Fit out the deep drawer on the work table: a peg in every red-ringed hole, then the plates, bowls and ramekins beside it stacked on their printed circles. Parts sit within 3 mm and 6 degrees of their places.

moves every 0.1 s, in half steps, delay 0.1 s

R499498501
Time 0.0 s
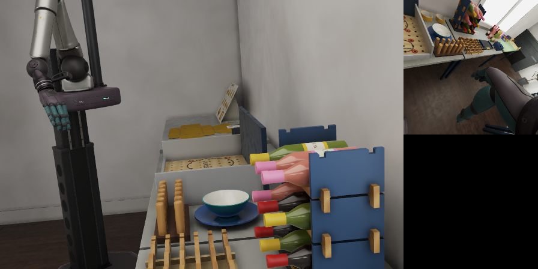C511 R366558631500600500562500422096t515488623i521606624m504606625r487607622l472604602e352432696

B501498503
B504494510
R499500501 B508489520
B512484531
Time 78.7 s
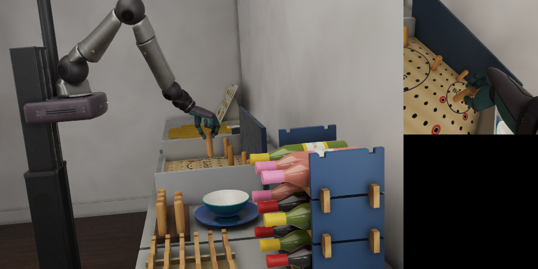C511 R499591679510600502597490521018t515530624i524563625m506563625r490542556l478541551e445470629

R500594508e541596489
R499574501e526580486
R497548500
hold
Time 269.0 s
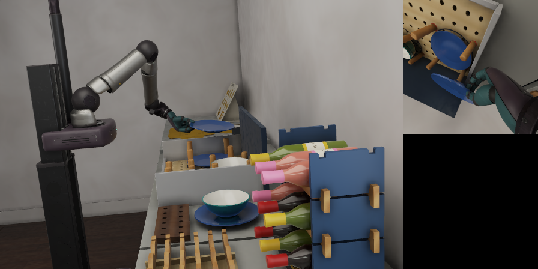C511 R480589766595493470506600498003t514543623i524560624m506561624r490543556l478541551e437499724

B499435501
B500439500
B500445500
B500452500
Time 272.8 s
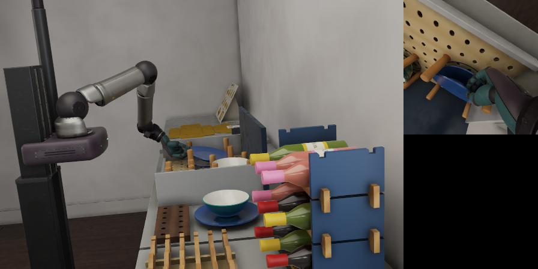C511 R473616743598512483488599499001t514545623i523560624m506561625r490543556l478541551e440519695

R508504497511500546500
R506502497511502546500
R504502498511502546500t502519490i499492497
R504502498511500546500
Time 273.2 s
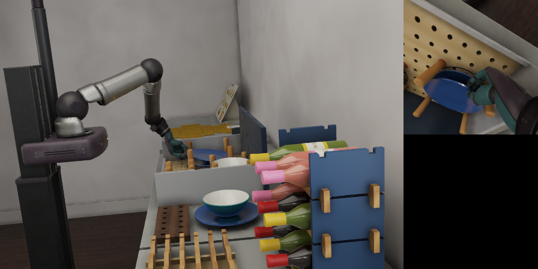C511 R474618742591538484462592505000t514547622i524561625m506561625r490543556l478541551e447518684

R504502498511500546500t502517491m499487494
R504502498511500543500
R504502498510500539500e532532445
R504500498508500532500
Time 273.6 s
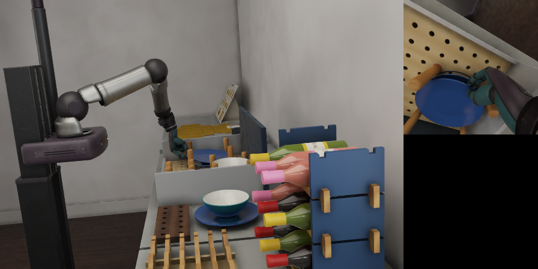C511 R474620743580558486443581509000t514548621i524562625m505561625r490543556l478541551e452520675

R503500497506500525500t502515493i499490497
R500500497503500517500
hold
hold
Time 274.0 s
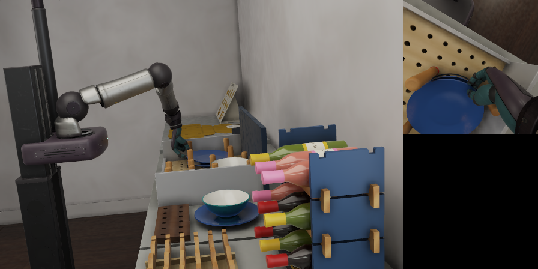C511 R475620742571569488432572512000t514548621i524562625m505561625r490543556l478541551e455524671

hold
hold
Rt502514494m500486493
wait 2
R499500499503500503500t501507497i499495498m500492497
R499502499t500500499i499500500m499500500
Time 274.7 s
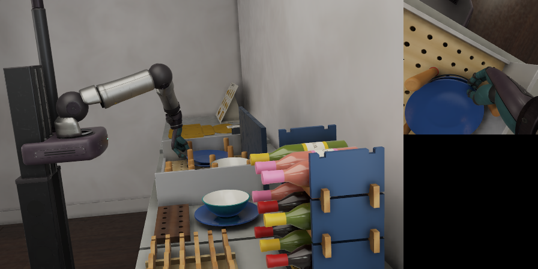C511 R475621742571570488431572512000t515548622i524562625m506561625r490543556l478541551e455524671

R499502499500500503500t500498500i500502500m499502500
R497502497t500496500i500504500m499504499
R496500499t500495500m500503499
R493498499
